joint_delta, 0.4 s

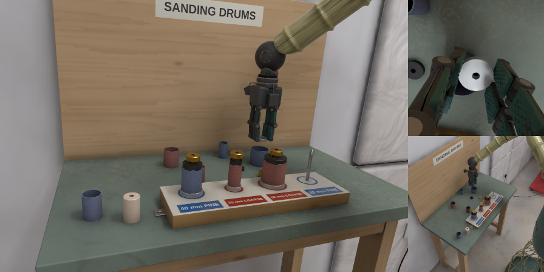R joints 138 46 10 99 -57 -50 42, 717 -500 949, 1 0 -100, -40 -91 0, 35. Torso joints 672. Camera 198 245 1180, 69 -67 -27, -68 -73 5

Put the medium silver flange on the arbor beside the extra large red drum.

R627507422653458517578492
